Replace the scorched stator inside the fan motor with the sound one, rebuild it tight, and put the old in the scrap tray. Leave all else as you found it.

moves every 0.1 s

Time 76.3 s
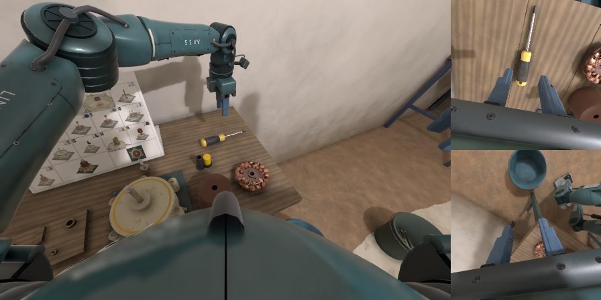C550 R597552302500600500466500406040e634532244 L496587370499600500538500408040e449520312 E500550

R499499499500500500500
R500500500
hold
hold
hold
L500517500
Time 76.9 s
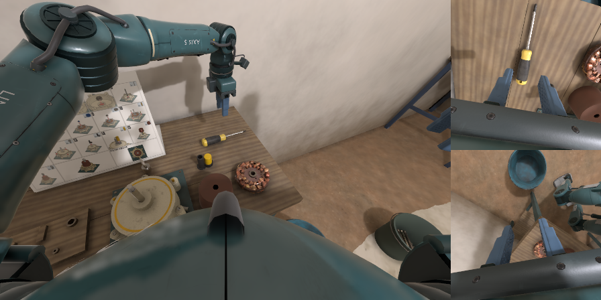C550 R597552302499600500466500406040e634532244 L496586370500600500538500408040e449520313 E500550

L500534500
L500544500
L499539500
L500525500
L500509500
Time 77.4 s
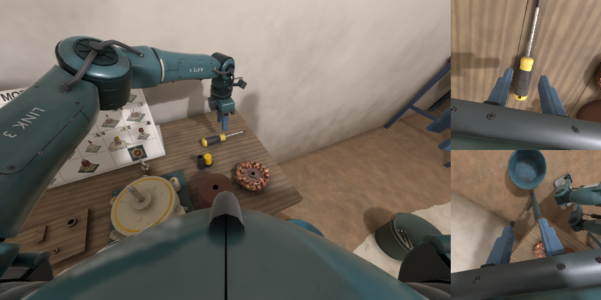C550 R597552302500600500466500406040e634532244 L496604370499600500538500408040e450529314 E500550

hold
hold
hold
hold
L500513500499498500496
L500527499499496500500
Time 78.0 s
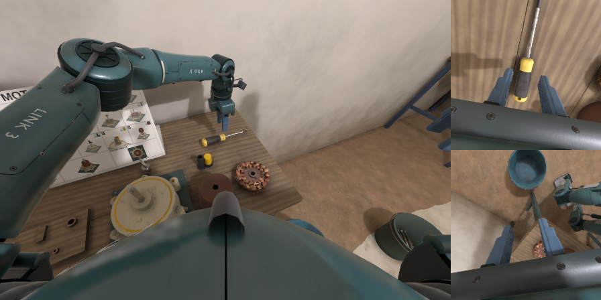C550 R597552302500600500466500406040e634532244 L496606370500600500539500408038e450530314 E500550

L500533499500496500500
L500529499
L501526499
L501522500500499500500
L500513501
